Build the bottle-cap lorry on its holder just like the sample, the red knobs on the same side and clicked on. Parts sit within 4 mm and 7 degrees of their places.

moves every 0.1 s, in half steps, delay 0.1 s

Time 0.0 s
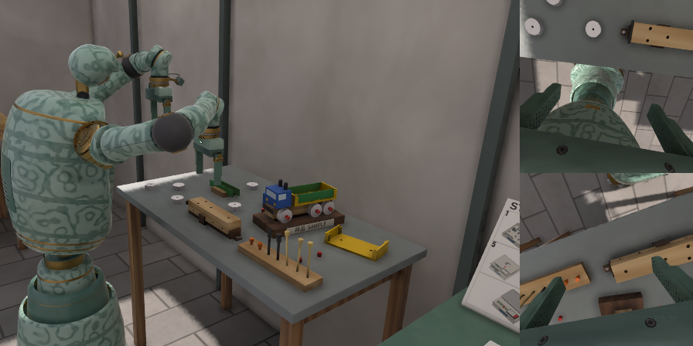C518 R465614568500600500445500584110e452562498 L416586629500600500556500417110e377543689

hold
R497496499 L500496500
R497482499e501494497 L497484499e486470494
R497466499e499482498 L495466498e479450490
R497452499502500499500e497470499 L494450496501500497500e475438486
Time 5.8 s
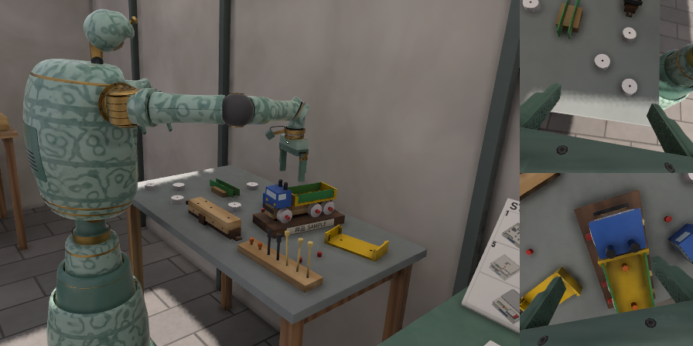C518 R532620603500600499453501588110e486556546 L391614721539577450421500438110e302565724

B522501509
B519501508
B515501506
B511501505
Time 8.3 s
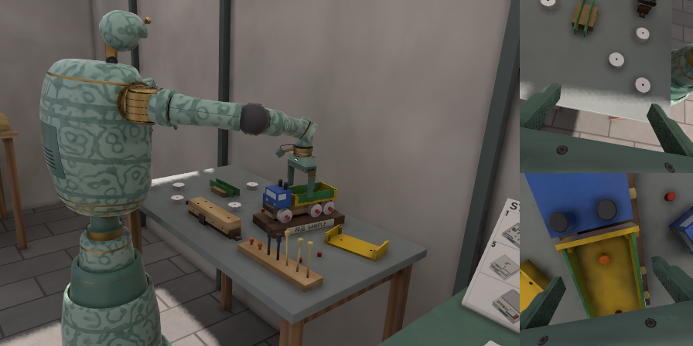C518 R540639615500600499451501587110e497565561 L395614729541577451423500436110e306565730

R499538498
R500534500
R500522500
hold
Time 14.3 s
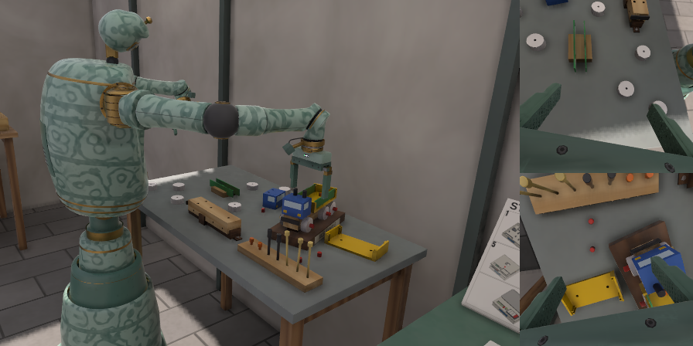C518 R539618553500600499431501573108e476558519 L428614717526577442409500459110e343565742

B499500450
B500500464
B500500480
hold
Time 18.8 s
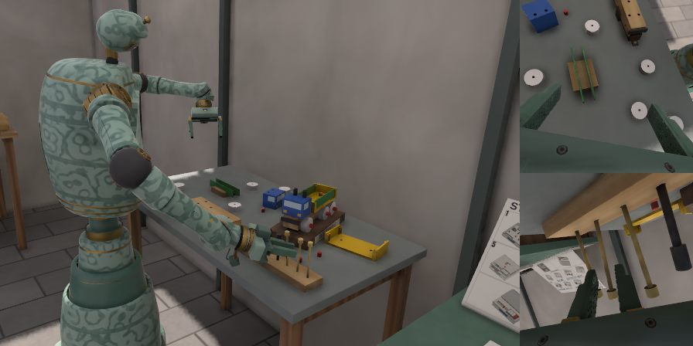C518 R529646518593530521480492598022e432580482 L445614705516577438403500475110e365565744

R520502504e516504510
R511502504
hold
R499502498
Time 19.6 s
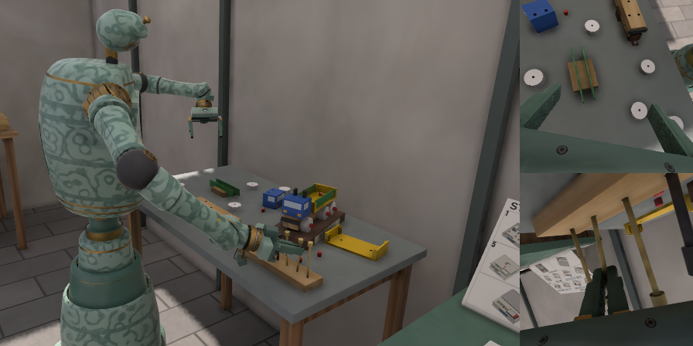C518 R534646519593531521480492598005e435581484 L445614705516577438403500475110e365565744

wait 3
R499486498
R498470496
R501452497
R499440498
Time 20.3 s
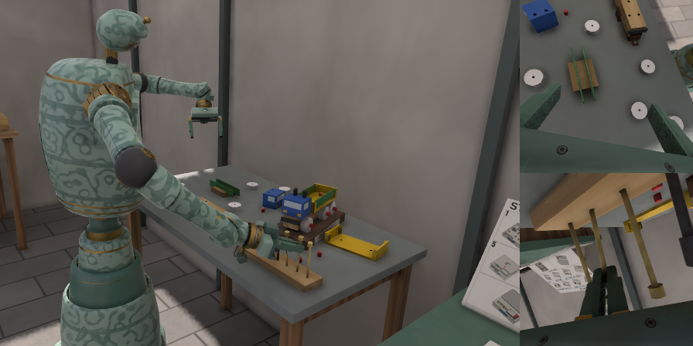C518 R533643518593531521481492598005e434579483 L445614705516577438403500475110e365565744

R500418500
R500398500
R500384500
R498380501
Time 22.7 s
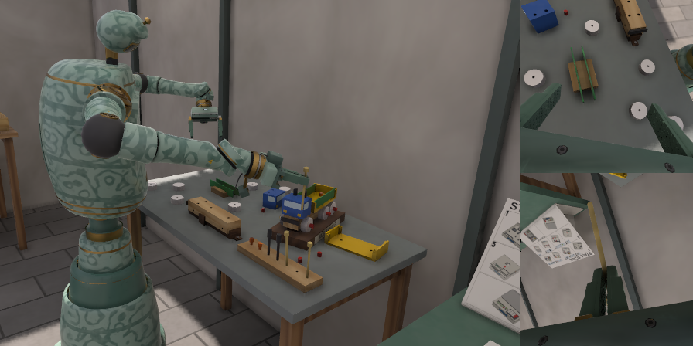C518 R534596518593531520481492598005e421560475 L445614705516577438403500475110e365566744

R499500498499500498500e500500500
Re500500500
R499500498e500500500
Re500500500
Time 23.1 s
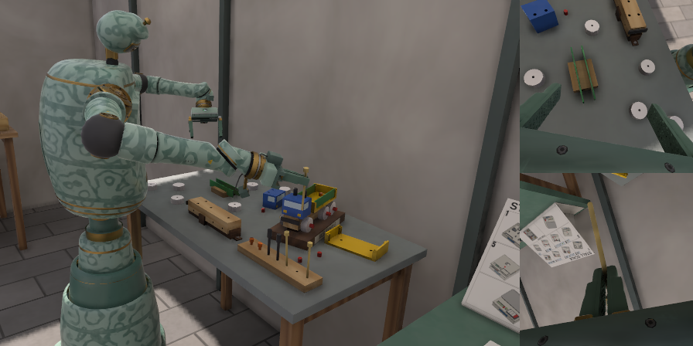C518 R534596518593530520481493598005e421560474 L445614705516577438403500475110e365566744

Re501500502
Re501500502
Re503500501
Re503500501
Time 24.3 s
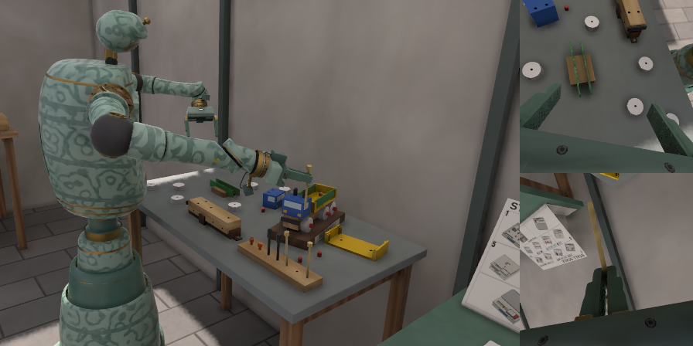C518 R537596526592530525476493597005e425560476 L439614709519577439405499470110e360566744

B487497565
B486497571
B486496573
B487496571
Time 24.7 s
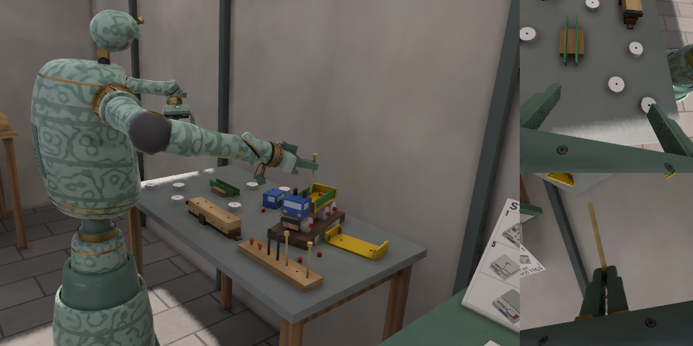C518 R544596556586530542458493590005e443560486 L413614717530577444412500452110e330566737

B488497565
B490498554
B492498540
B495499524
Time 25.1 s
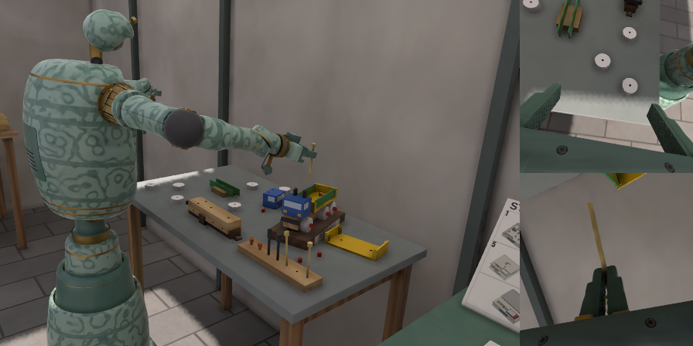C518 R545595585577530556443493582005e459560499 L388614721540577450422500438110e302566725

hold
hold
hold
hold
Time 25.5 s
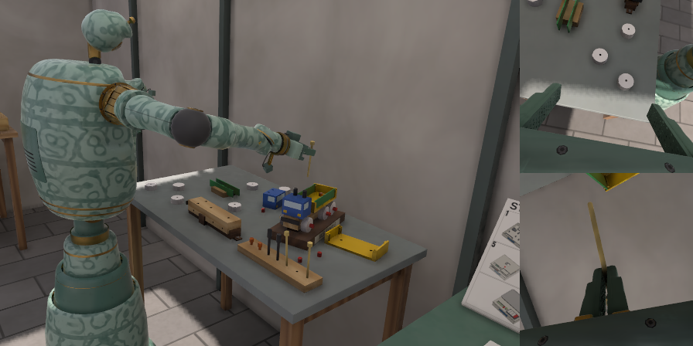C518 R545596590575530558441493580005e462560502 L385614721541577451424500435110e295566722

hold
R486512512498490501500
R472524525495482504500
R459534534492472506500
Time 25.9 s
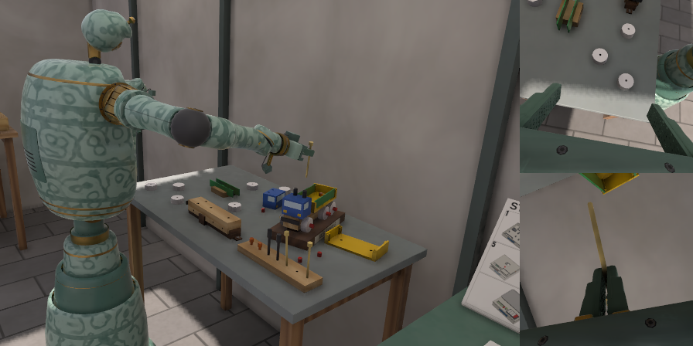C518 R543597591573531561437493578005e462560502 L385614721541577451424500436110e295566722

R450540538488466508500
R450538538488466508500
R460532531492470506500
R469526524493476504500
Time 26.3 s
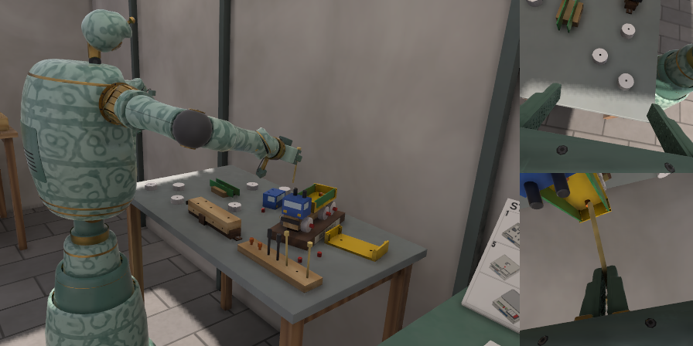C518 R534604599556540573422494563005e463561503 L385614721541577451424500436110e295566722

R474522519492478502500
R472522520492478502500
R469522522493476504500
R457532530488468503500
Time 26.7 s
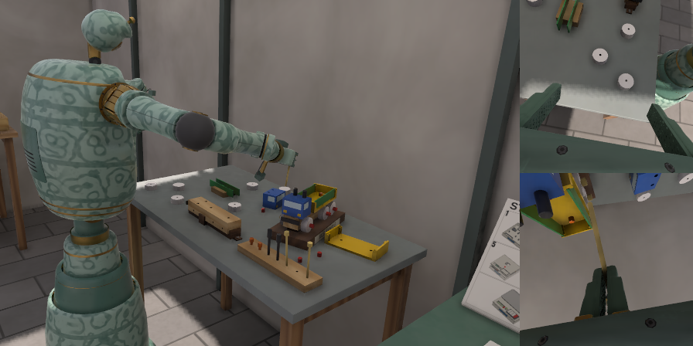C518 R528609603543545578413495550005e464562504 L385614721541577451424500436110e295566722

R442542542482454504500
R431550550479444503500
R428552549479442503500
R427554547480442501500
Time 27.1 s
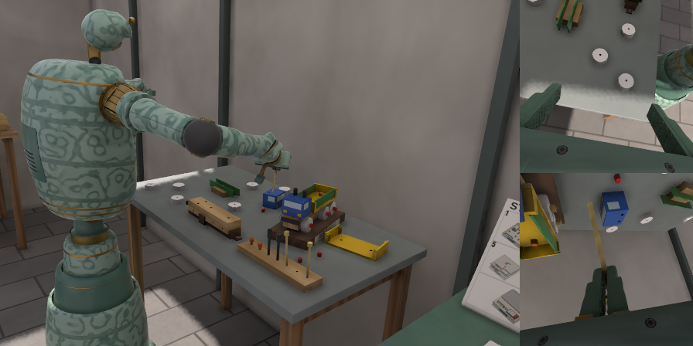C518 R516618611514556582402497519005e468567509 L385614721541577451424500436110e295566722

R429554546479442497500
R429556546478442495500
R429556546479444493500
R431556545480446492500
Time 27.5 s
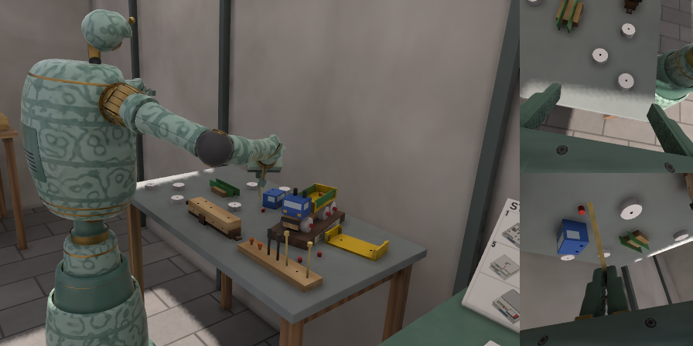C518 R501629621483568572402498478005e474576520 L385614721541577451424500436110e295566722

R434552542482450491500
R445544534487462491500
R463530525492474493500
R479518512496486495500
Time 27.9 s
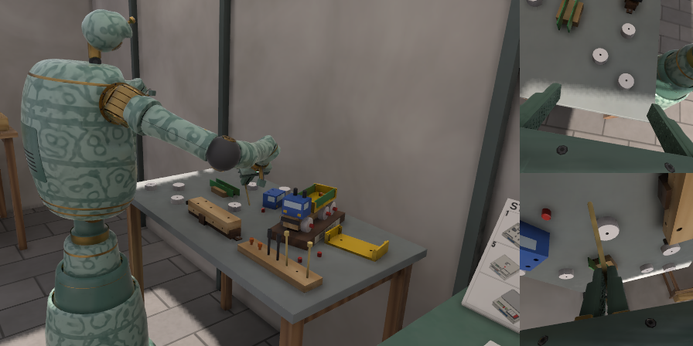C518 R489639629466576555414500448005e479583533 L385614721541577451424500436110e295566722

hold
R498502501
hold
hold
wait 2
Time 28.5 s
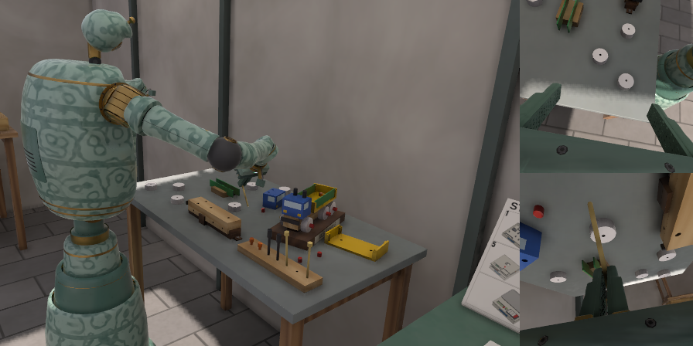C518 R488640630465577553417500445005e479585536 L385614721541577451424500436110e295566722

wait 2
R496500506507500505500
R493500512514500511500
R486502520523500515500
R482500527532500520500
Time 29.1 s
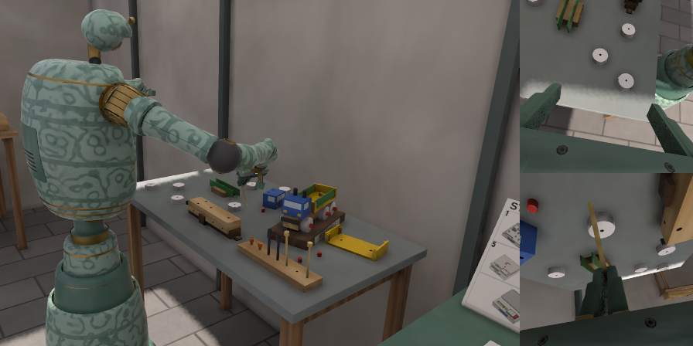C518 R487640632461572558417500445005e479586536 L385614721541577451424500436110e295566722

R479498530537502522500
R481498529538502524500
R482498527536500523500
R486500520529500519500
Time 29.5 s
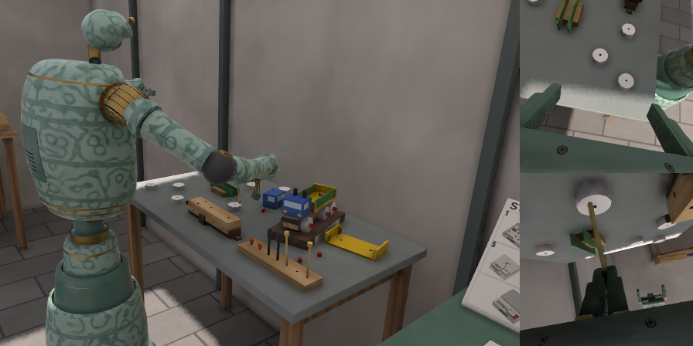C518 R482640638452548573417500445005e475594537 L385614721541577451424500436110e295566722

R489504514520500513500
R493508508512500507500e483530511
R495512504506500504500e485526510
R498516501e487520506
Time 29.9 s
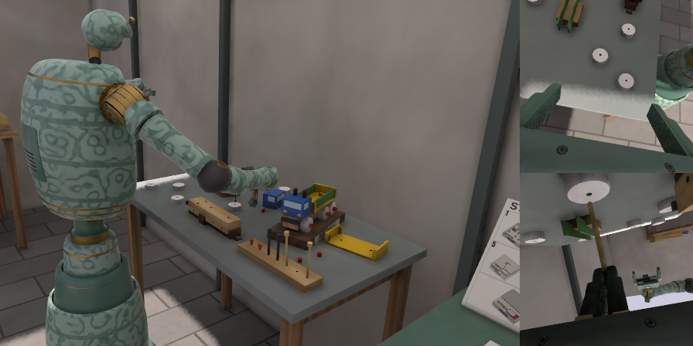C518 R480641641448534578417500445005e472602540 L385614721541577451424500436110e295566722

R498518501e492516506
R499518498e492514506
R499518498e490514507
R499518498e490516507
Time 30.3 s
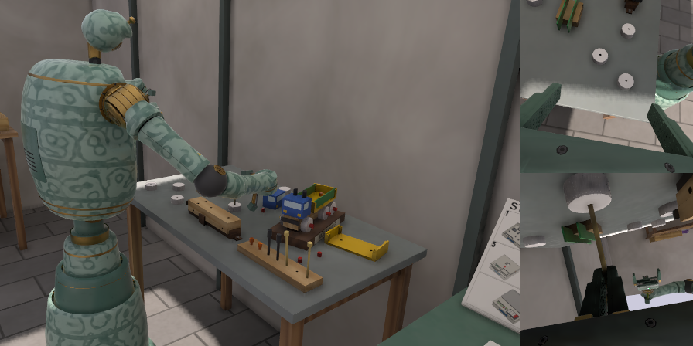C518 R480644641448533579417500445005e469605541 L385614721541577451424500436110e295566722

R499520498e490516507
R500518500e491514509
R498512501e494510505
hold
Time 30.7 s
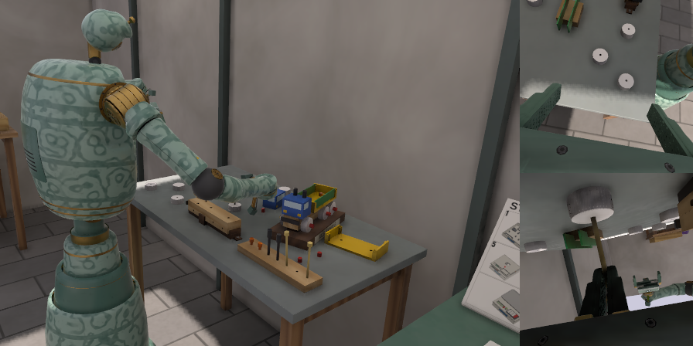C518 R480647641448533578417500444005e467609543 L385614721541577451424500436110e295565722

R500502500
hold
R500502500497500499500
R495502507491500495500
R491502513484500490500
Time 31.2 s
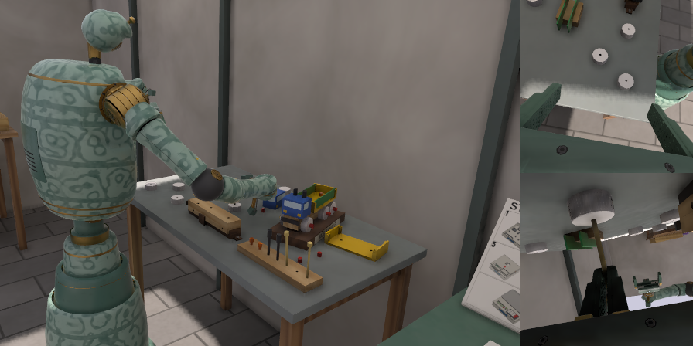C518 R480648641448534578417500445005e467609543 L385614721541577451424500436110e295566722

R486504518476500483500
R486506520467500478500
R485510523464500477500
R485512523463500476500
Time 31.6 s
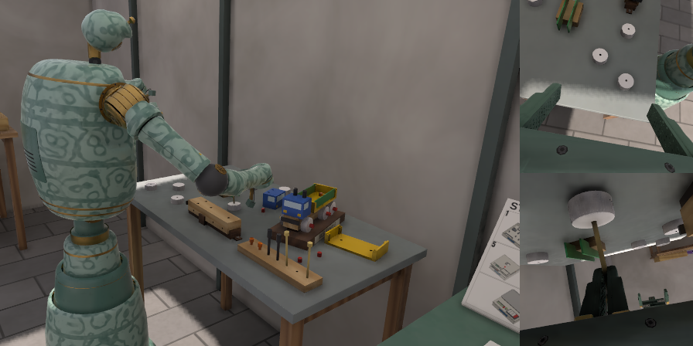C518 R478648645453552571417500445005e471605544 L385614721541577451424500436110e295566722

R484514521463500476500
R485516519461500475500
R488520517461500475500
R490522516458500474500
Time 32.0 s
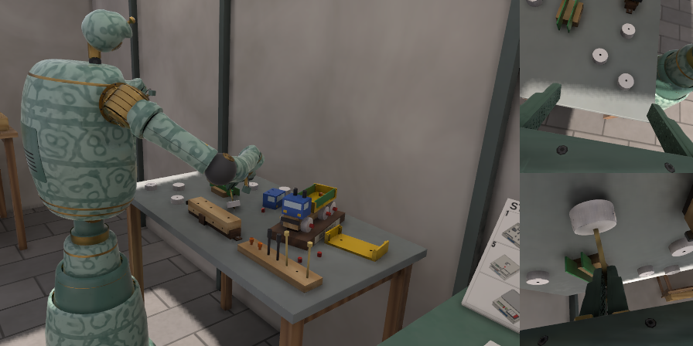C518 R475651649464576554417500445005e476599551 L385614721541577451424500436110e295566722

R491526513457500472500
R493526512455500471500
R492524511455500473500
R491520513457500472500
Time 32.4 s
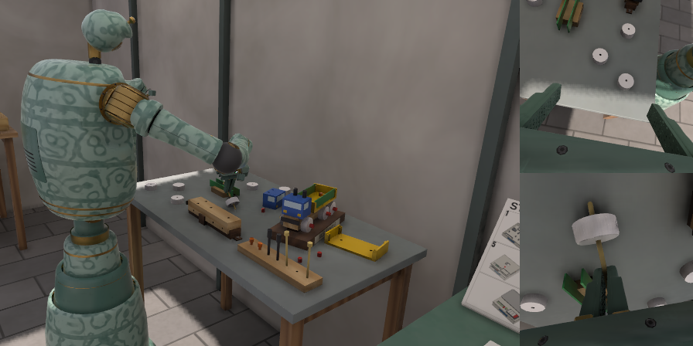C518 R473656652481594528417500445005e479594566 L385614721541577451424500436110e295566722

R489518514459500471500
R489518514458500474500
R490520512458500474500
R494522510458500474500
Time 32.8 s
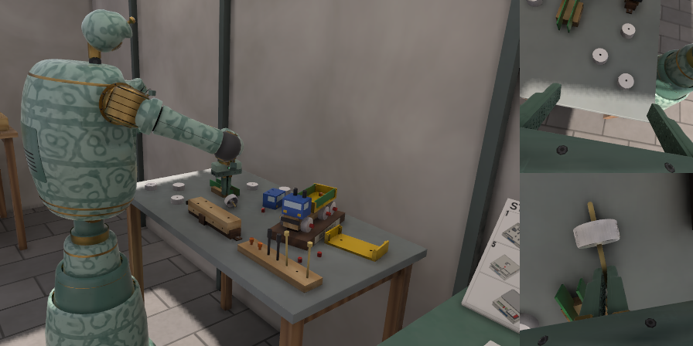C518 R472660655501600499416500445005e476590585 L385614721541577451424500436110e295566722

R495520507460500473500
R496510502460500473500
R500476491464506477500
R506444477474514484500
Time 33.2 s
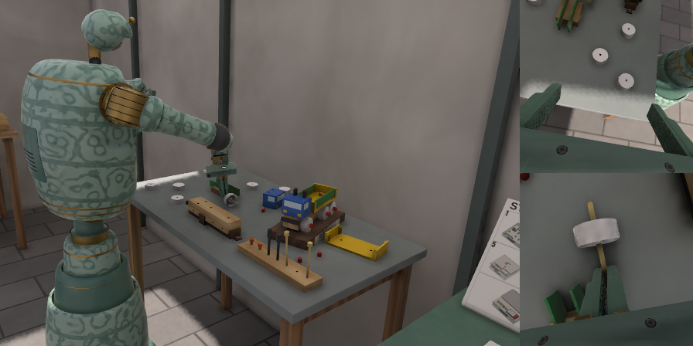C518 R471663657520593470416500445005e465589605 L385614721541577451424500436110e295566722

R516446452485534492500
R524468430493554499500
R526478425499564503500
R525480428499564503500
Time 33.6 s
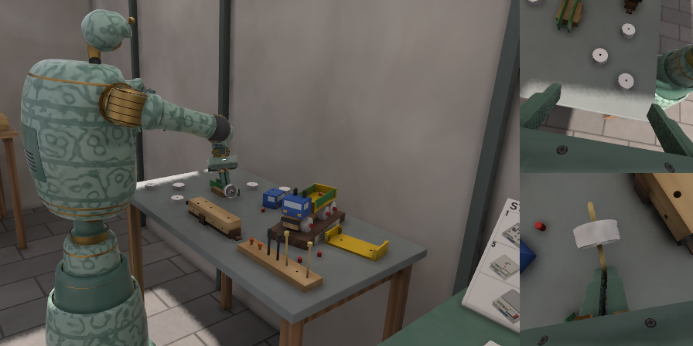C518 R474653648519587455406502465005e468582605 L385614721541577451424500436110e295566722

R522480431499564503500
R521482434499564503500
R519484435501566502500
R522486436501566502500
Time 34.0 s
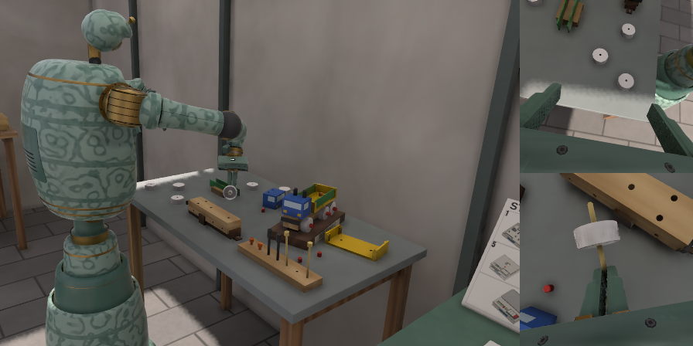C518 R480649634497587451400502509005e477577593 L385614721541577451424500436110e295566722

R522490436502566504500
R522494436502564504500
R523502438501558502500
R523510442498552501500
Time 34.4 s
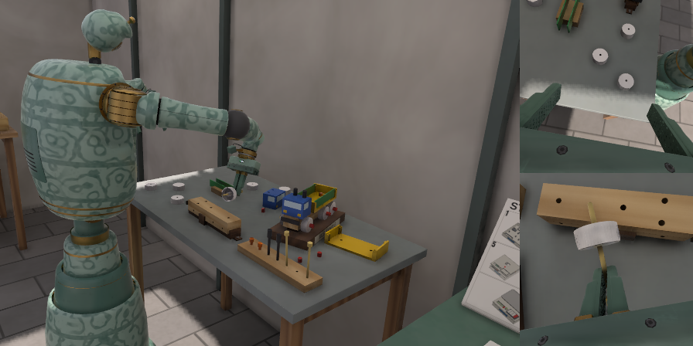C518 R484647621476588459415501553005e484573578 L385614721541577451424500436110e295566722

R518514455498540501500
R514512469500526500500
R507508483502512499500
R501504493500504500500
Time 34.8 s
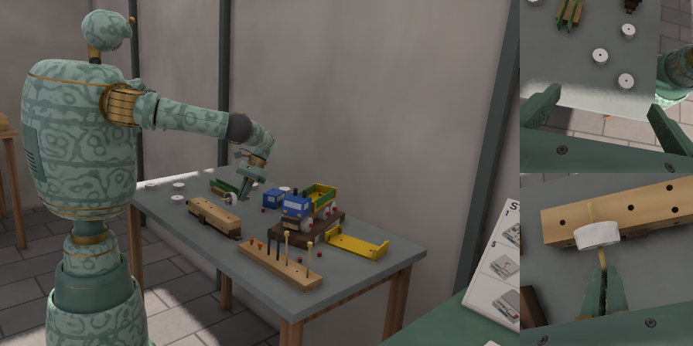C518 R488649611464588468435502576005e486573567 L385614721541577451424500436110e295566722

hold
hold
R511506508
R521514516502500499500
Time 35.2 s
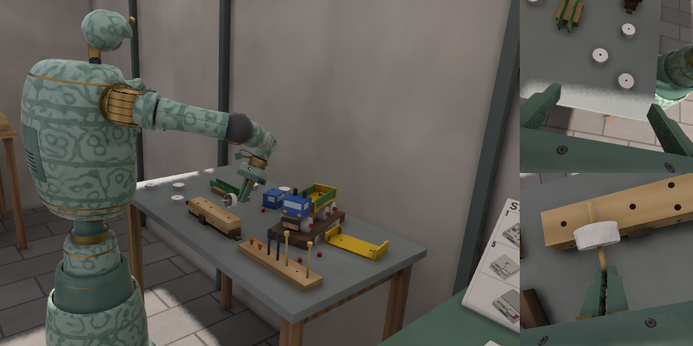C518 R488649611464588468436502577005e486573566 L385614721541577451424500436110e295566722

R528532524507500492500
R528548524513500485500
R519552515515500481500
R507546505515500481500
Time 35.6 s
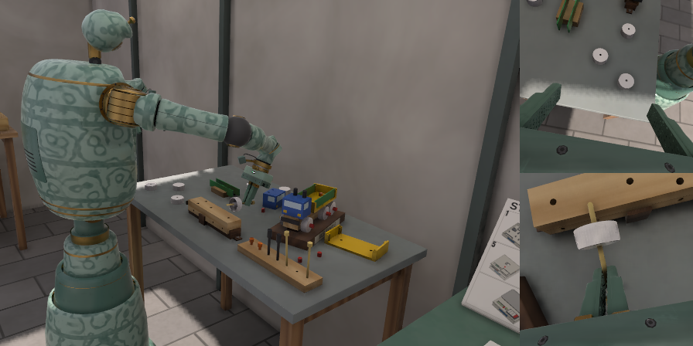C518 R493655615468590472436501577005e484577570 L385614721541577451424500436110e295566722

R500536500
R499526498504500494500
R499516498501500497500
hold
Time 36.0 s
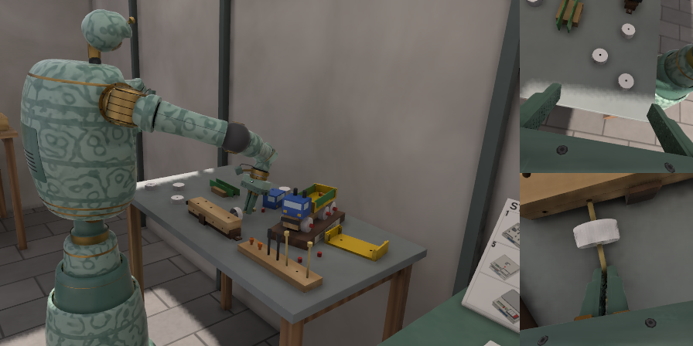C518 R494663615476594478436502577005e484581567 L385614721541577451424500436110e295566722

R499500498
hold
hold
R499502498
R496502495
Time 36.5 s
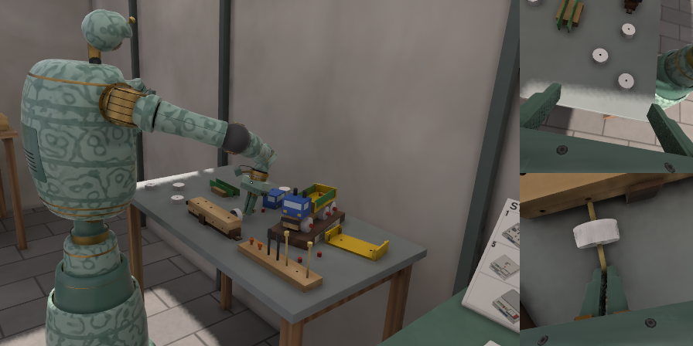C518 R494663615476595478436502577005e484581567 L385614721541577451424500436110e295566722

R492502493
R491500491
R491500491
R490502494
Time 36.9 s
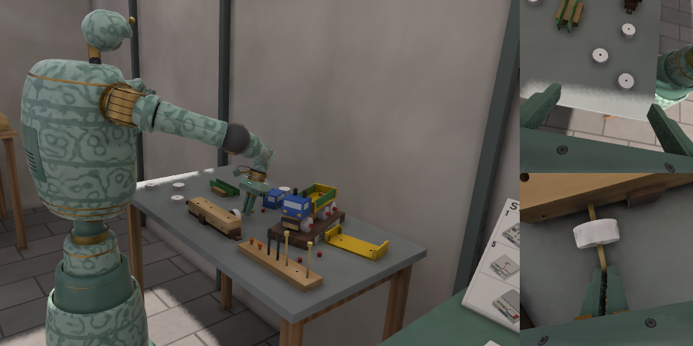C518 R493663614476595478436502577005e484581565 L385614721541577451424500436110e295566722

R490502494
hold
hold
hold
